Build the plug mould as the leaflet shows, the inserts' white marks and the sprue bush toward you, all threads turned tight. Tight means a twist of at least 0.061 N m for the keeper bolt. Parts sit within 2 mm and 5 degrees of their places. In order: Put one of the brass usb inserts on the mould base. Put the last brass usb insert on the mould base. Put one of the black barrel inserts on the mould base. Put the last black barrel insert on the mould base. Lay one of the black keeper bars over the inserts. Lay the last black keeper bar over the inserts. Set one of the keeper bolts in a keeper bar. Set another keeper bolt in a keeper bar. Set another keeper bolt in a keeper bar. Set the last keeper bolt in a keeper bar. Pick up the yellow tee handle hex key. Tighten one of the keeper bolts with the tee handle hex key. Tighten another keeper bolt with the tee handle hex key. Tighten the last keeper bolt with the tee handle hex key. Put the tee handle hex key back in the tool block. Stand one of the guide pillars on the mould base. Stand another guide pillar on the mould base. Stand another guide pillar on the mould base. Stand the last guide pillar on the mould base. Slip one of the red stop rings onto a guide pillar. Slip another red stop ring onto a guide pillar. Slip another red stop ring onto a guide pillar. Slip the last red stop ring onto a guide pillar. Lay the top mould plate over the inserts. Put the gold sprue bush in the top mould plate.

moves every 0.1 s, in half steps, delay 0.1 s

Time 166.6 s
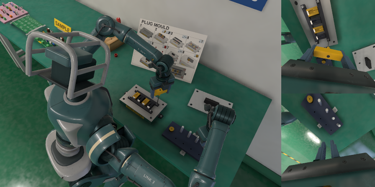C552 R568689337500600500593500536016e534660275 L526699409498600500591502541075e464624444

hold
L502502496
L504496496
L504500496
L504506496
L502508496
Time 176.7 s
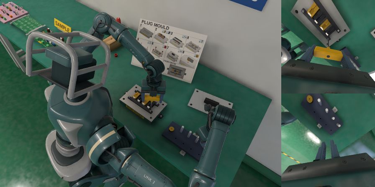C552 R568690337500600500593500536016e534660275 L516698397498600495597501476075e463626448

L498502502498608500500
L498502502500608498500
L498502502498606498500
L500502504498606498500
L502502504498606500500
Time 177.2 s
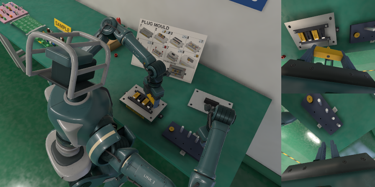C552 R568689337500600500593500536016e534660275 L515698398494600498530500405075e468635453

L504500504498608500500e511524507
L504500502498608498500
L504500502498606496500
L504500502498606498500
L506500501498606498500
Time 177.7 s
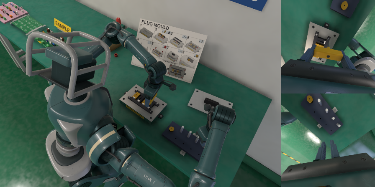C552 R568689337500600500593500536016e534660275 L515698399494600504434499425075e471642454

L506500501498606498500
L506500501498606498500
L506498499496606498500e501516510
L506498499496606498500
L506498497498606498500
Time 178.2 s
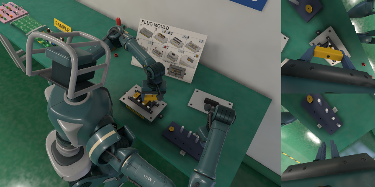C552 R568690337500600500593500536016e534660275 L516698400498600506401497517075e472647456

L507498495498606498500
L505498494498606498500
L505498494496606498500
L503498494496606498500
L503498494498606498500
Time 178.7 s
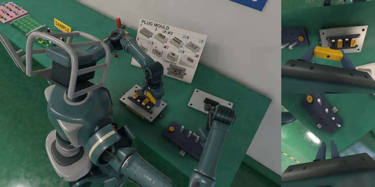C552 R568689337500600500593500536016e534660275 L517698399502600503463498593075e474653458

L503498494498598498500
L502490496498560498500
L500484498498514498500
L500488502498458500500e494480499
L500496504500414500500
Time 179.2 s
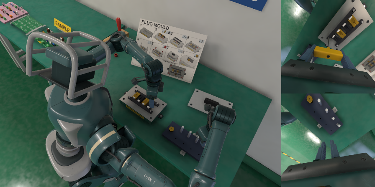C552 R568690337500600500593500536016e534660275 L517696398504600500512500599075e473654459

L500500504500398502500
L498500504500396502500
L496502504500394502500
L496500502500394500500
L498500502500394500500
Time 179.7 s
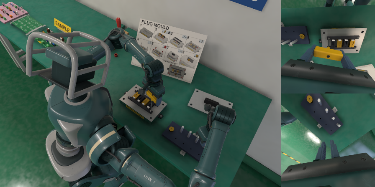C552 R568690337500600500593500536016e534660275 L517696399502600504425498566075e472648457

L496500502500392502500e495474491
L496502502500394502500
L496500500500394500500
L496500498500394500500
L496500498500394500500
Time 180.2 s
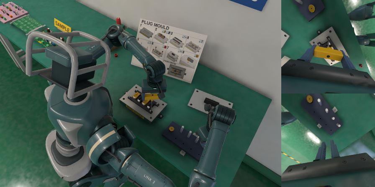C552 R568690337500600500593500536016e534660275 L516696400497600505405498470075e471642455

L496500498500396500500
L496500498500394502500e489474493
L498500496500394502500
R500500500 L498500496500394500500
L498500496500394500500
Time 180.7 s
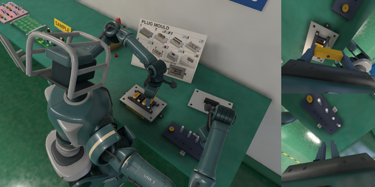C552 R568690337500600500593500536016e534660275 L515696399493600501475499403075e468636453

L500500496500394500500
L500500496502396502500
L500500498502394502500e481466484
L502500498500392500500
L504500498500394500500
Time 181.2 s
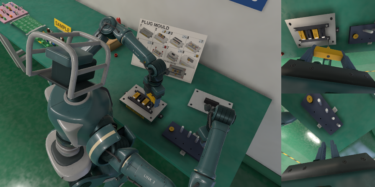C552 R568690337500600500593500536016e534660275 L515696398495600496570501429075e464628450

L504500498500396500500
L504500498502394500500
L504500500502394502500
L504502502500402502500
L502500502500438500500
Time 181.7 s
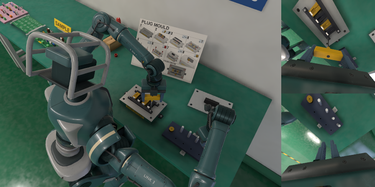C552 R568690337500600500593500536016e534660275 L517696397500600495598501521075e459619442

L500498500500478498500
hold
hold
hold
L500502500
L500508500
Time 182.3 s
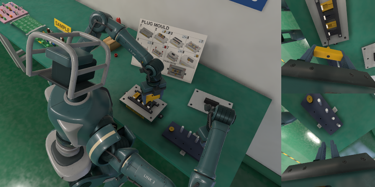C552 R568690337500600500593500536016e534660275 L517696397502600495592500538075e458618442

L500512500
L500510500
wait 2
L500508502
L500508502500508500500
L498508500500546500500
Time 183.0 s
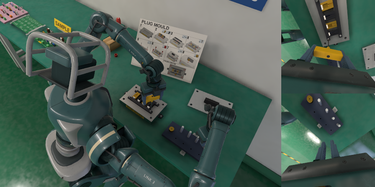C552 R568690337500600500593500536016e534660275 L517698397501600495593501537075e459619442

L498508500500586500500
L496508500500604500500
L496506502498606500500
L498506502498608500500e520534522
L498506502500608500500
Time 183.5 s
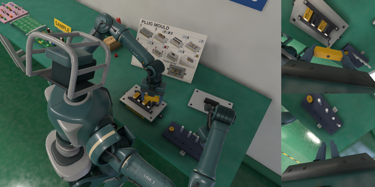C552 R568690337500600500593500536016e534660275 L516698397497600495590501457075e464627449

L498506502500608498500
L500506504498606498500
L502504504498606500500
L502504504498608500500
L502504504498608498500
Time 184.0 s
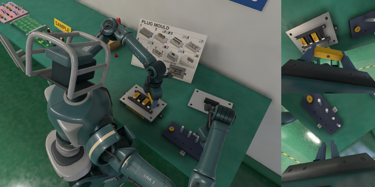C552 R568690337500600500593500536016e534660275 L515698398493600500510500401075e468636453

L502504504498608498500
L504504502498608498500e509522507
L506504503498608498500
L506504503498608498500
L506504501498606498500
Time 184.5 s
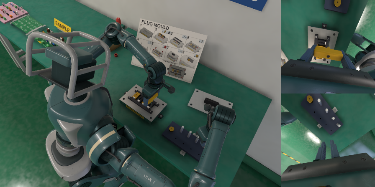C552 R568690337500600500593500536016e534660275 L515698399494600505421498439075e471642455

L506502501498608498500
L506502499498610498500
L506502499498608498500e503520510
L506502497498608498500
L506502497498608500500
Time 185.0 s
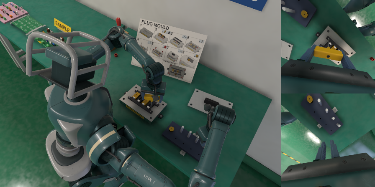C552 R568690337500600500593500536016e534660275 L516698400500600506407498536075e472648457

L506502497498608500500
L505502494498608498500
L503500494498606498500
L503500494498608498500
L502498496498600498500e499514508
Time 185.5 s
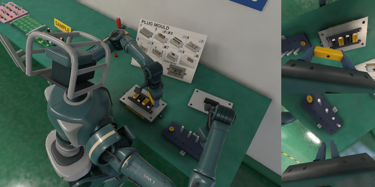C552 R568690337500600500593500536016e534660275 L517699399503600502483498598075e474654459

L502492496498560500500
L502484498498514500500
L502484500498458498500
L500496504500414500500
L498502504500396502500
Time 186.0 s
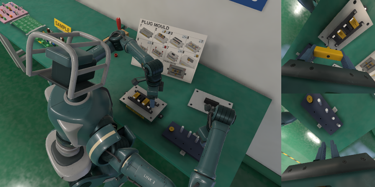C552 R568690337500600500593500536016e534660275 L517696399504600500496500600075e473653459

L498502504500396502500
L498500504500394500500
L498500504500394500500
L496500502500394502500e495474491
L496500502500394502500
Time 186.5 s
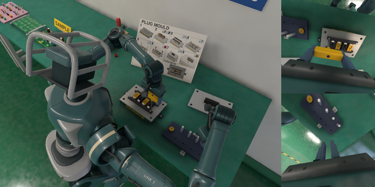C552 R568690337500600500593500536016e534660275 L517697399501600505413498549075e472647457

L496500500500394500500
L496502500500394500500
L496502500500394502500
L496500498500394502500
L496500498500396500500e489474493
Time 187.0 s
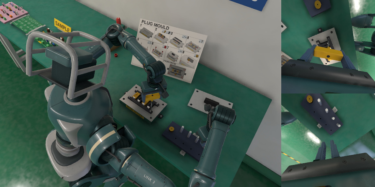C552 R568690337500600500593500536016e534660275 L516697399495600504413498452075e471642455

L496500498500394500500
L496500498500394500500
L498500496500392502500
L498500496500394502500
L500500496502394500500
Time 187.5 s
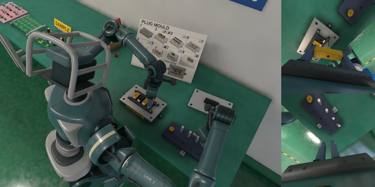C552 R568690337500600500593500536016e534660275 L515697398493600499496499400075e467635453

L500500496502396500500e483466486
L502502496500394502500
L502502496500392502500
L502500498500394500500
L504500498502394500500
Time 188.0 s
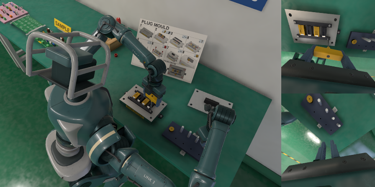C552 R568690337500600500593500536016e534660275 L516697397496600495583501444075e463626449

L504500500502396500500
L504500500500394500500
L504502502500402500500e479464464
L502502502502438500500
L500500500502478500500
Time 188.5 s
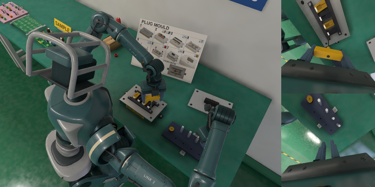C552 R568690337500600500593500536016e534660275 L517697397501600494594501534075e458618441

hold
L500500502
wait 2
L500500500
hold
L500506500
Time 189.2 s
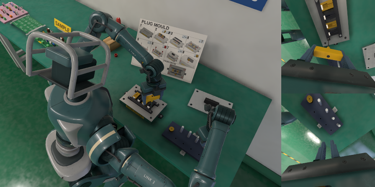C552 R568690337500600500593500536016e534660275 L517697397501600495593501538075e458617441

L500512500
L500510500
L500510500
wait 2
L500512502
L500512502500508500500
L498510500500546500500
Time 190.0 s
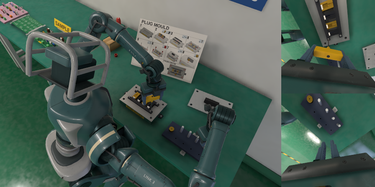C552 R568690337500600500593500536016e534660275 L517698397501600495593501537075e459618441

L496510500500586500500
L496510500500602500500
L496510502500608500500
L498508502500608500500
L498508504498608500500
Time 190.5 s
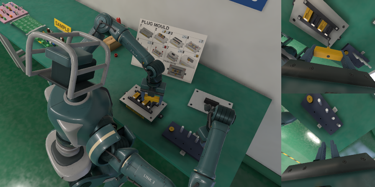C552 R568690337500600500593500536016e534660275 L515698397497600496590501456075e464627449

L500508504498608500500
L500508504498608500500
L500508504498608500500
L502506504498606498500e513528511
L502506504498608498500
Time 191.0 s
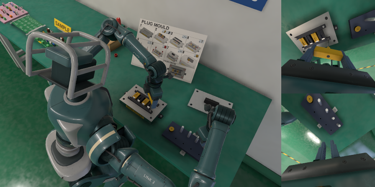C552 R568690337500600500593500536016e534660275 L515698398493600500509500400075e468635453

L504506504498608498500
L504506502498608500500
L506506503498608500500
L506506503498606498500e507520507
L506506501498606498500
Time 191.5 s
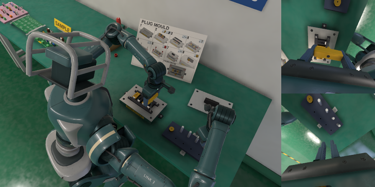C552 R568690337500600500593500536016e534660275 L515698399494600505420498440075e471642454

L506504501498608498500
L508504499498608500500
L508504499498608500500
L506504497498608498500
L506504497496608498500
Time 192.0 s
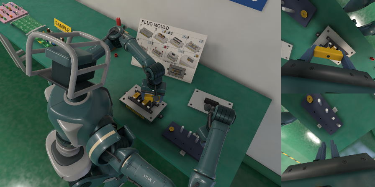C552 R568690337500600500593500536016e534660275 L516699400499600507407497536075e473648456

L506504497498608500500e501520512
L505502494498608498500
L505502494498608498500
L505502494498608498500
L503500494498600498500
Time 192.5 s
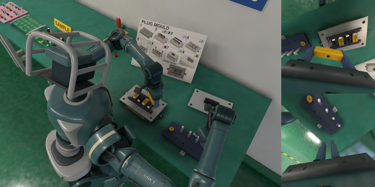C552 R568690337500600500593500536016e534660275 L517699399503600503482498598075e474654458

L502494496498562498500
L502486498498514500500
L502484500498458500500
L500490502498416498500
L500502504500398500500e495474493
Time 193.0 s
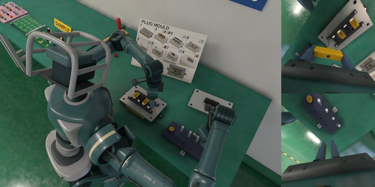C552 R568690337500600500593500536016e534660275 L517697398504600501496499600075e473653459

L499502506500394502500
L498500504500394502500
L496500504500394500500
L496500502500396500500
L496500502500392500500
